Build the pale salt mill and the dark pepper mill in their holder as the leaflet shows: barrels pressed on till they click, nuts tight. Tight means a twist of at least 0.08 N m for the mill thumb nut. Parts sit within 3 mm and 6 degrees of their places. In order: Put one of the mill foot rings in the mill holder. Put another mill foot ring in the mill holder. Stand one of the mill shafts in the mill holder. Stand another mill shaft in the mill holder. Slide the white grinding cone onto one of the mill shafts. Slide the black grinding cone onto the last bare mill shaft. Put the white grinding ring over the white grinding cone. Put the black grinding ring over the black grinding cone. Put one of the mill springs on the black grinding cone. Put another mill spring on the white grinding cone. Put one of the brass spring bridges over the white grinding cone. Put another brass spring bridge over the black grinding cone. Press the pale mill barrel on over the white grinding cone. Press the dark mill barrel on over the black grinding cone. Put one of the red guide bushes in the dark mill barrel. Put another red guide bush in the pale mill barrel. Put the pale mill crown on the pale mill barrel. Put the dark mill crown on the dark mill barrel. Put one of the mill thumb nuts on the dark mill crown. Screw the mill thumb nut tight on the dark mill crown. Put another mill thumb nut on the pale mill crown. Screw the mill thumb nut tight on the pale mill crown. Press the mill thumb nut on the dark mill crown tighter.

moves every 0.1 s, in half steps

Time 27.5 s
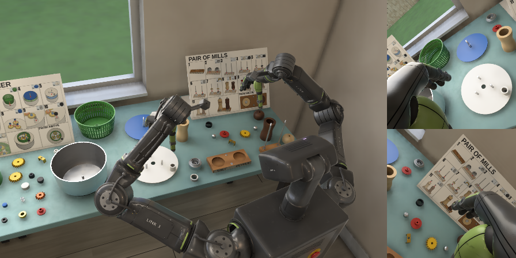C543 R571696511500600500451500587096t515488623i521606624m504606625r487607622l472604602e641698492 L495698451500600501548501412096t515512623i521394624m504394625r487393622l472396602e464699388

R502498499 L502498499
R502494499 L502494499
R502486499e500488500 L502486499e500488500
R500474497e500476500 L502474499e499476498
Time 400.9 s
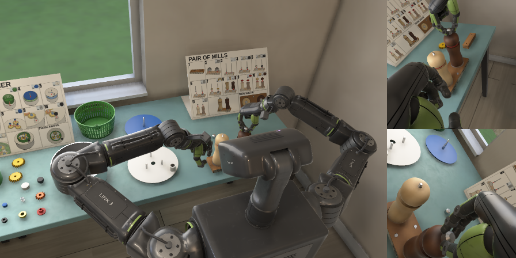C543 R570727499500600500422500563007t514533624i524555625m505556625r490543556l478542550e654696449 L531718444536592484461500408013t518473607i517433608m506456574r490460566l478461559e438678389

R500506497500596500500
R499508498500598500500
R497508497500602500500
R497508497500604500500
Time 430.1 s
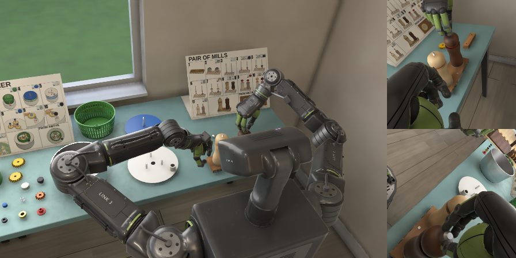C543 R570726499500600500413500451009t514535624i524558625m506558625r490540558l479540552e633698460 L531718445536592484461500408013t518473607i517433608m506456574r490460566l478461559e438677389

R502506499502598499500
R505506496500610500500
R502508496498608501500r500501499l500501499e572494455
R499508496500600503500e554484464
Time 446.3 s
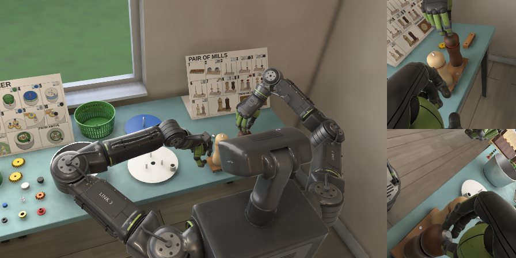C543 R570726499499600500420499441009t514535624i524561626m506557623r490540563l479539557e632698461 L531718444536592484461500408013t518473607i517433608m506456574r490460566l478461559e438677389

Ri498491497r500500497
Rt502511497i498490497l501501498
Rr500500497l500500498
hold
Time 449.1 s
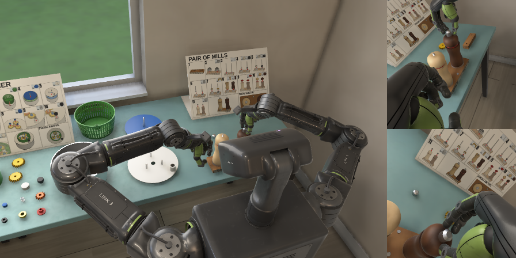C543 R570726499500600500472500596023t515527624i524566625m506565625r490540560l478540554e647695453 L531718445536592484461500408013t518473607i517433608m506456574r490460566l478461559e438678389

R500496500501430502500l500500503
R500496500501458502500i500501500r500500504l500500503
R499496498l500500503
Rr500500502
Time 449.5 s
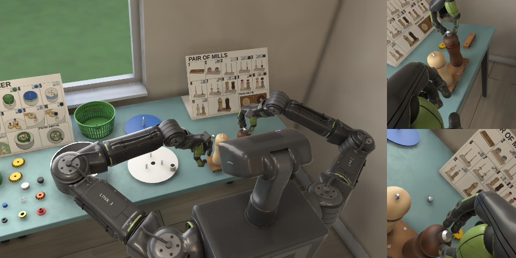C543 R570726499499600501448499586024t515527624i524566625m506566625r490540565l478539558e652696450 L531718445536592484461500408013t518473607i517433608m506456574r490460566l478461559e438678389

hold
R499502496r500500501
R497512497
R496522498
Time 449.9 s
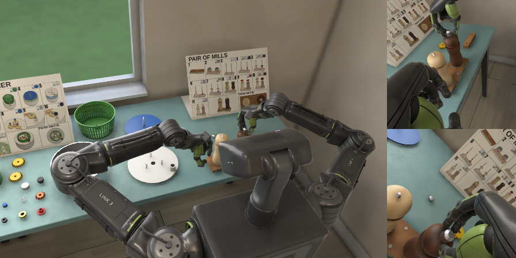C543 R570728499499600501449499586024t515527624i524567625m506566625r490540566l478539559e652696450 L531718445536592484461500408013t518473607i517433608m506456574r490460566l478461559e438678389

R496518498
R499516496
R501520494m500503502
R501524494496500498500t501500500
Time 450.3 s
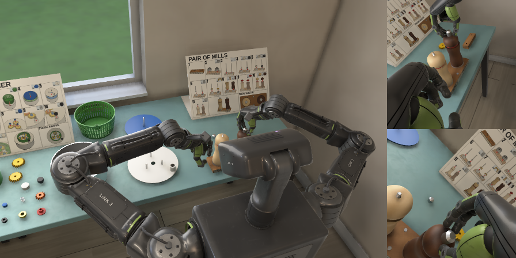C543 R569729499498600502449497586024t514527624i524567625m506564623r490540566l478539559e653697449 L531718444536592484461500408013t518473607i517433608m506456574r490460566l478461559e438678389

R502526493
R502528493m501504504
R503528495
R505530493m501505504
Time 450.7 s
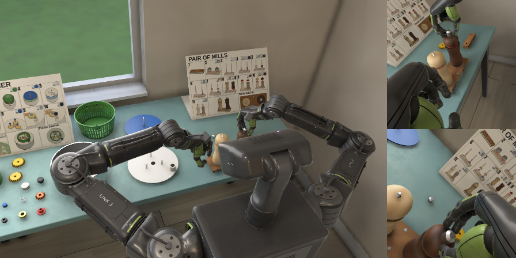C543 R570729499498600503449497586024t515527624i524567625m506564623r490540566l478539559e653697449 L531718444536592484461500408013t518473607i517433608m506456574r490460566l478461559e438678389

Rm500505505
R502532493t501501500m500506505
hold
Rm500506505
Rm500507506
hold
Rm501508506
hold
Rm501509506
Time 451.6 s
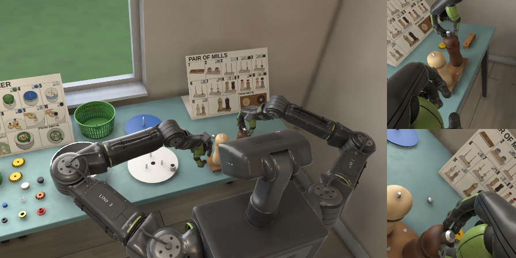C543 R570729499498600503449496586023t515527624i524567625m506564624r490540566l478539559e653697449 L531718444536592485461500408013t518473607i517433608m506456574r490460566l478461559e438678389

R503526495m500510506
R502518496t501493500i500507500m500518506
R502514496t501492500m500519505
R500508497t500493500m500521504
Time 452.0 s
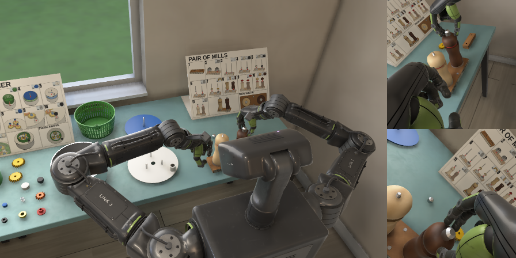C543 R570728499498600502449497586036t516521624i524572625m506573627r490540566l478539559e653697449 L531718444536592484461500408013t518473607i517433608m506456574r490460566l478461559e438678389

R500500497m500518503
R499484498t499500500m500501499
R499466498m500491497
R499462498m500489497
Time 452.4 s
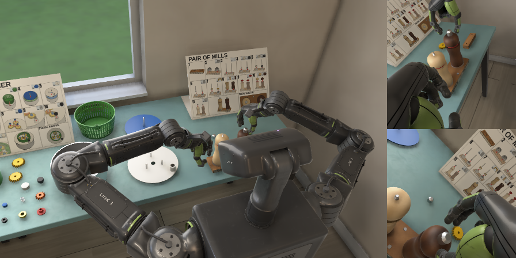C543 R570725499499600500449500586041t515520624i524573625m506579627r490540566l478539559e652696450 L531718445536592484461500408013t518473607i517433608m506456574r490460566l478461559e438678389

R499476496m500492497
hold
R499498498
hold
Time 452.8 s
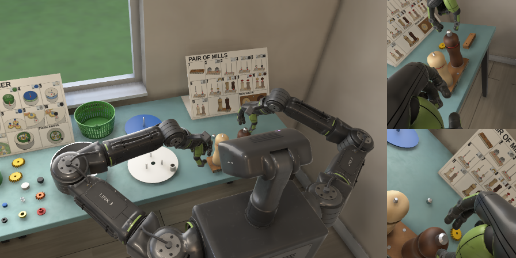C543 R570723499499600500449500586038t515520624i524573625m506573625r490540566l478539559e651695450 L531718445536592484461500408013t518473607i517433608m506456574r490460566l478461559e438678389

Rt501500500i500501500
Rt518509500i500512501m500506502r500500502
Rt543529491i502536495m500522505r499501521l501498506
Rt551549475i502558481m499555495r496531550l496511533
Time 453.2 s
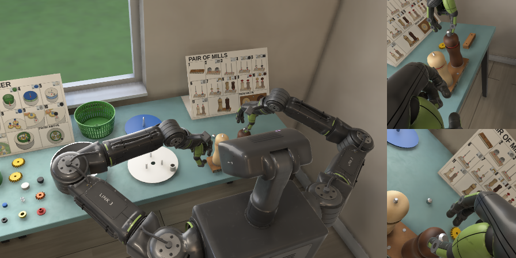C543 R570723499499600500449500586042t544535622i525596624m506587629r490539578l479538563e651695450 L531718445536592484461500408013t518473607i517433608m506456574r490460566l478461559e438678389

Rt534562459i502555473m498569478r493584543l486547544
Rt502560455i500532480m498552477r493602511l478578523
Rt485541469r496577482l482570497
Rt490519485i500506494m500509492l493542481
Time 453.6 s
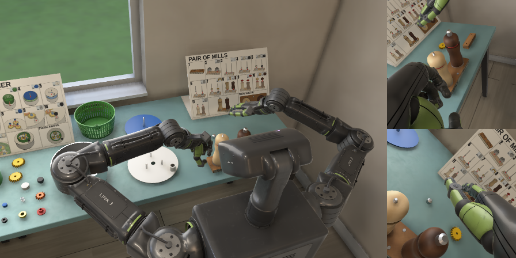C543 R570723499499600500449500586028t560601575i526639601m504649607r483641602l459613594e651695450 L531718445536592484461500408013t518473607i517433608m506456574r490460566l478461559e438678389

Rt494505497i501504495m500505494l500514489
R500498497503498500500t498501501r500502497l502506494
R499502498508496504500
R494510499515494509500l501502498
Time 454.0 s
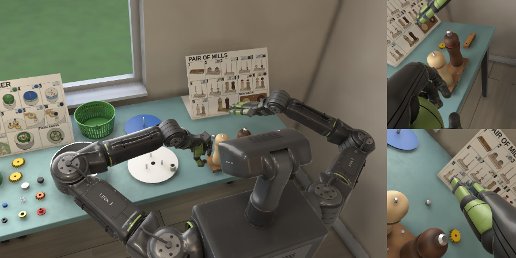C543 R569724500497600504447495585029t556604574i527643597m505653602r483644597l460622585e652696450 L531718445536592484461500408013t518473607i517433608m506456574r490460566l478461559e438678389

R491522502524490517500
R488530504534486524500e543518460
R487536506538484528500
R484538505535484528500
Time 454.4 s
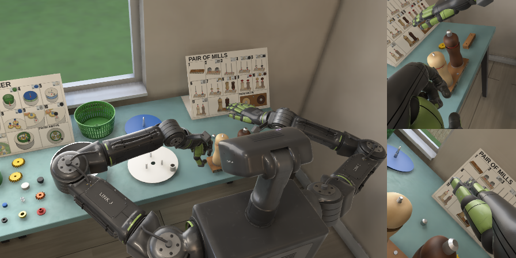C543 R566731502478594527442465574030t556604575i527643597m505653602r483644597l460623585e660699442 L531718445536592484461500408013t518473607i517433608m506456574r490460566l478461559e438677389

R484540505528488521500
R484538505518492513500
R487534506509496508500
R490528503
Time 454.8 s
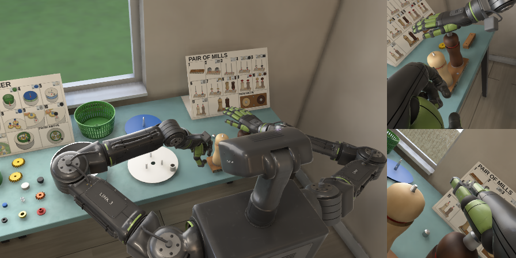C543 R563738504468588536442452566030t556604575i527643597m505653602r483644597l460623585e662705439 L531718445536592484461500408013t518473607i517433608m506456574r490460566l478461559e438678389

R496520501
R499512498
hold
hold
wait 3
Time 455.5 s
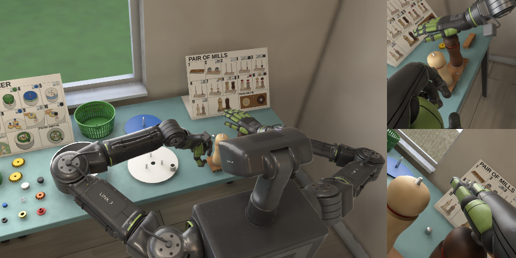C543 R563741504468588536443452566030t556604575i527643597m505653602r483644597l460623585e662707439 L531718445536592484461500408013t518473607i517433608m506456574r490460566l478461559e438677389

R499496498
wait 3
R497500497
R497504497
R499508496
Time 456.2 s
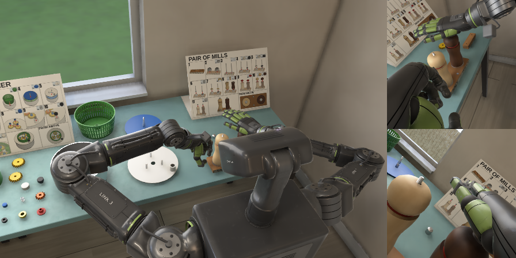C543 R562742504468588536443452566030t556604575i527643597m505653602r483644597l460623585e662707440 L531718445536592484461500408013t518473607i517433608m506456574r490460566l478461559e438677389

R500508497
R499504498
hold
hold
hold
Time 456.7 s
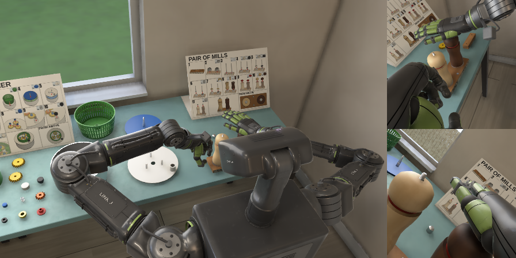C543 R562743505468588536443452566030t556604575i527643597m505653602r483644597l460623585e662708439 L531718445536592484461500408013t518473607i517433608m506456574r490460566l478461559e438677389

R500502497
R500508497
R500510497
R499510498
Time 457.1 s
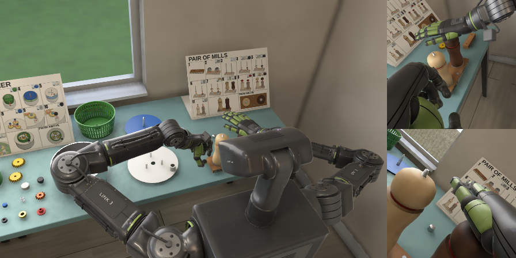C543 R563745504468588536443452566030t556604575i527643597m505653602r483644597l460623585e662709439 L531718445536592484461500408013t518473607i517433608m506456574r490460566l478461559e438677389

R500514500
R502520499
R502524499
R503530500
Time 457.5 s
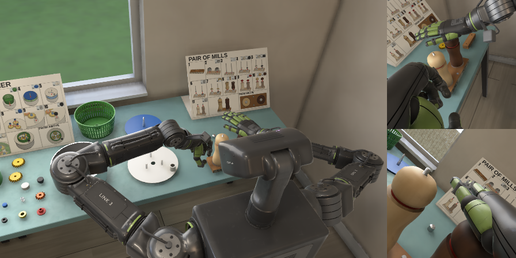C543 R563745505468587536443452566030t556604575i527643597m505653602r483644597l460623585e661709439 L531718444536592485461500408013t518473607i517433608m506456574r490460566l478461559e438678389

R504536502497510500500
R505538503497524500500
R505540506498534501500
R508542509500538503500
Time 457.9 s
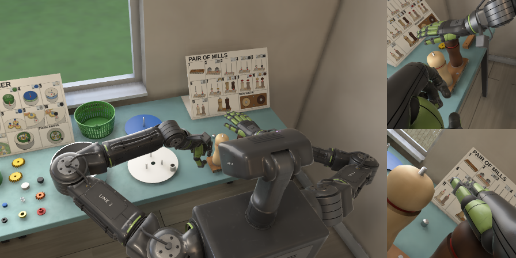C543 R564745505476588541455452575030t556604575i527643597m505653602r483644597l460623585e659712440 L531718444536592485461500408013t518473607i517433608m506456574r490460566l478461559e438678389

R509544508500538503500
R509544508498538501500
R508544507498538501500
R511544507501540502500
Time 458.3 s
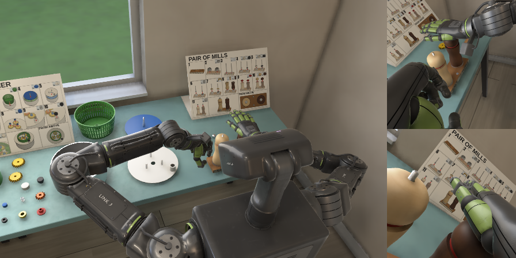C543 R566746507487588546476453585030t556604575i527643597m505653602r483644597l460623585e653719443 L531718444536592485461500408013t518473607i517433608m506456574r490460566l478461559e438678389

R511546507501540502500
R509546505501538502500
R511546504501538502500
R513544503500540500500
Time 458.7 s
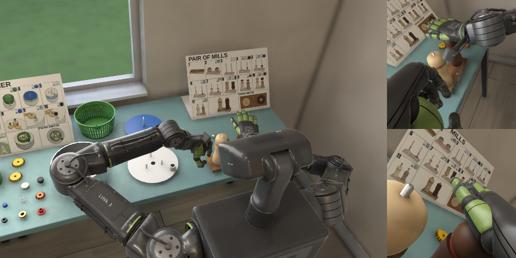C543 R568746508499588547501453588030t556604575i527643597m505653602r483644597l460623585e644725446 L531718444536592485461500408013t518473607i517433608m506456574r490460566l478461559e438678389

R513544503500540500500
R511544504502538499500
R510544502503528497500
R506544501503514497500
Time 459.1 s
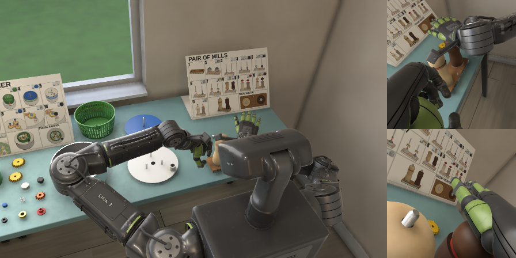C543 R570746508509588546521453586030t556604575i527643597m505653602r483644597l460623585e635730449 L530718444536592485461500408013t518473607i517433608m506456574r490460566l478461559e438678389

hold
hold
R503518503502500499500
R503530500
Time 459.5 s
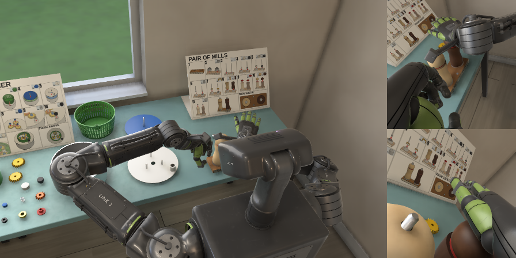C543 R570746508509589544521455587030t556604575i527643597m505653602r483644597l460623585e634730449 L531718444536592485461500408013t518473607i517433608m506456574r490460566l478461559e438678389

R504526502506502498500
R502516496
R500502497
R502486499
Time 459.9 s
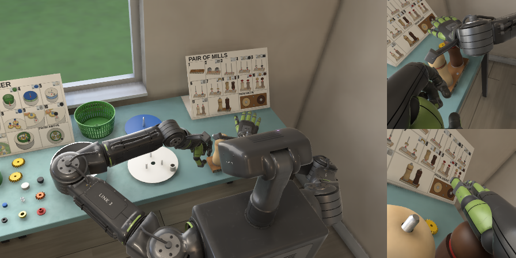C543 R570745508511589545521454586030t556604575i527643597m505653602r483644597l460623585e633730449 L531718445536592484461500408013t518473607i517433608m506456574r490460566l478461559e438678389

R502464499
R500446497
R498460494
R499484496
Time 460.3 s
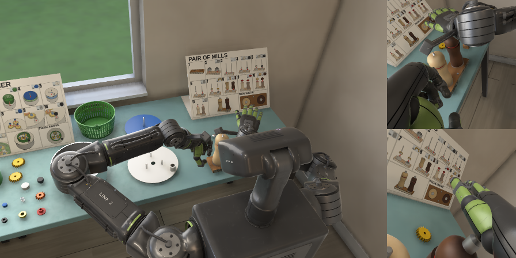C543 R570738508511588546521453585030t556604575i527643597m505653602r483644597l460623585e633728451 L531718445536592484461500408013t518473607i517433608m506456574r490460566l478461559e438677389

hold
hold
hold
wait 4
R500500497500494500500
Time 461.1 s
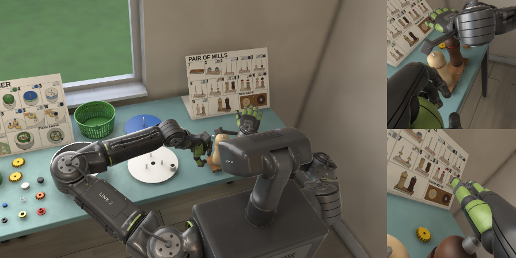C543 R570738508511588546521452585030t556604575i527643597m505653602r483644597l460623585e633728451 L531718445536592484461500408013t518473607i517433608m506456574r490460566l478461559e438677389

R500500497500486500500
R499498496500474500500e540484489
R496498495500464500500
R495498494501454502500
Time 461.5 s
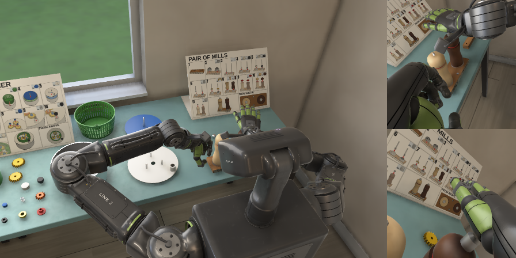C543 R569738507501588548501452588030t556604575i527643597m505653602r483644597l460623585e641725449 L531718445536592484461500408013t518473607i517433608m506456574r490460566l478461559e438677389

R494498492500448503500
R495498491498444501500
R494498492500444500500
R493498495501444502500
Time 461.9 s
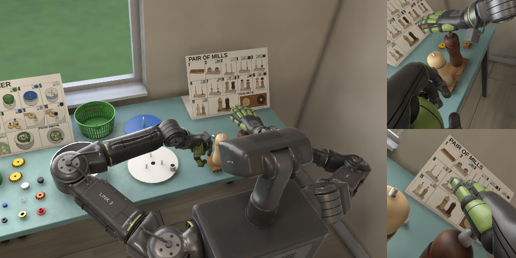C543 R567738506482588544466453581030t556604575i527643597m505653602r483644597l460623585e655718442 L531718445536592484461500408013t518473607i517433608m506456574r490460566l478461559e438677389

R493498495500444503500
R492498493500450503500
R492496493500460503500
R491498495500470500500
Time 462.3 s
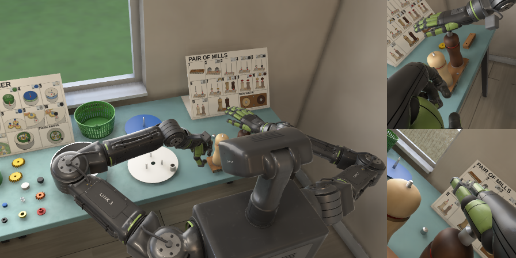C543 R565738505467588535441452565030t556604575i527643597m505653602r483644597l460623585e663710437 L531718445536592484461500408013t518473607i517433608m506456574r490460566l478461559e438678389

R491498495501480502500
R491502495
R493506495
R493508495
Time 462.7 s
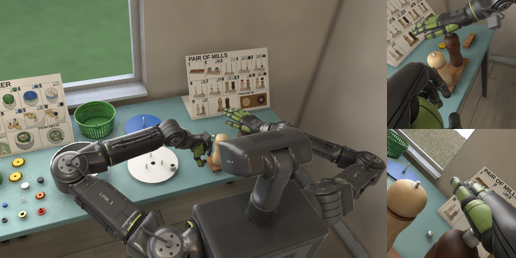C543 R563739504465588533437452561030t556604575i527643597m505653602r483644597l460623585e663710438 L531718445536592484461500408013t518473607i517433608m506456574r490460566l478461559e438678389

R493510495e495502504
R496510495
R499506498
hold
